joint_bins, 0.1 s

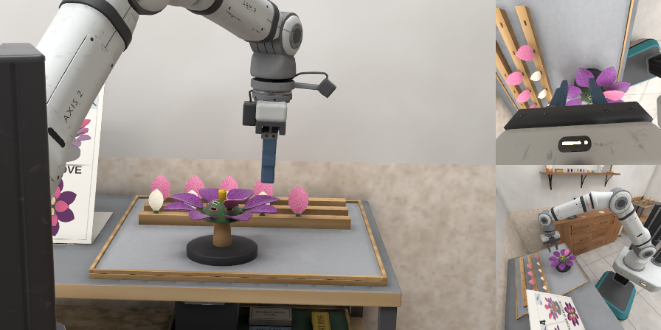R joints 51 37 74 2 70 60, 457 -486 139, 1 3 -100, -93 37 0, 40. Torso joints 411. Camera -757 -1 464, 91 -34 -23, -34 -94 1

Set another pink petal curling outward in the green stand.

126 129 127 123 118 97 93 128
